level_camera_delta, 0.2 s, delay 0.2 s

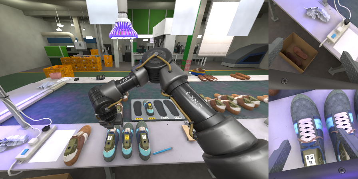R -123 437 400, -2 91 42, 100 0 4, 91. L -620 306 46, -42 62 66, 82 -6 57, 110. Base. Head -24 26. Camera 579, 0 44 90, 100 0 0

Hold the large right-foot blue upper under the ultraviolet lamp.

R480503469499500500500 L500500500 B500500500
